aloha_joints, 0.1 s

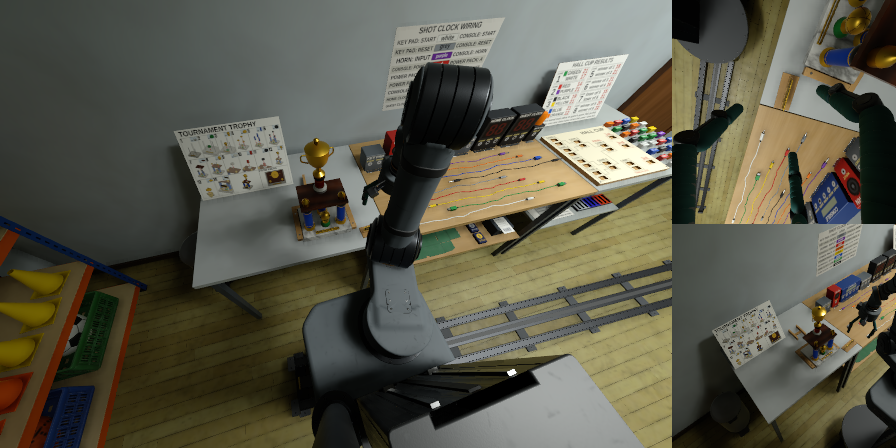R joints 18 14 -1 143 -2 37 -17, 418 -150 950, 12 0 -99, 49 87 6, 121. Torso joints 743. Base. Head -17 56. Camera 7 148 1564, 53 -16 -83, -29 -96 0
[0.307, 0.236, -0.009, 2.501, -0.038, 0.639, -0.292, 0.94, 0.743, 0.000, 0.000, 0.000, -0.296, 0.981]

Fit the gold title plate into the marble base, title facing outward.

[0.213, 0.407, 0.103, 2.559, 0.088, 0.440, -0.415, 0.94, 0.742, 0.000, 0.000, 0.000, -0.297, 0.981]
